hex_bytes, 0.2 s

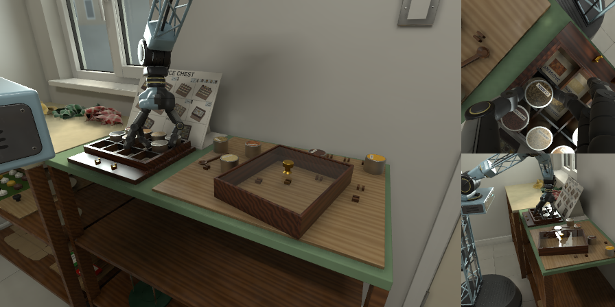R -235 313 822, 2 98 -21, -98 -3 -21, 55, tips 0 -39 175, 30 101 174, 0 40 178, -30 96 175. Base. Camera 381, 0 40 92, 100 0 0

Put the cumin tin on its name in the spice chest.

8008008008008008008FA8007DF7FE80086A7C380080F8008008717C3800800800
